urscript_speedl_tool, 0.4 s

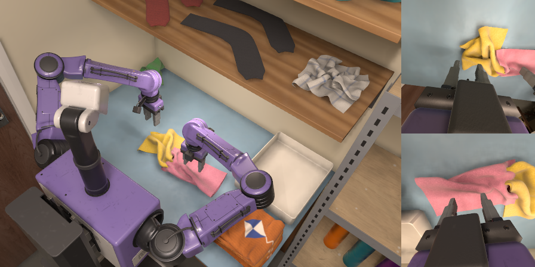R 18 1126 790, 0 100 0, -85 0 52, 58. L -157 1051 959, -1 100 0, 77 0 -64, 39. Base. Camera 1189, 3 76 65, 100 -4 0

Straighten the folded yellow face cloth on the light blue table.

speedl(in_tool([0.006, 0.000, 0.056, 0.00, 0.00, 0.00]), a=5) # right
rq_move(99) # right
speedl(in_tool([0.000, 0.000, 0.000, 0.00, 0.00, 0.00]), a=5) # left
rq_move(149) # left
set_base([0.000, 0.000, 0.000])
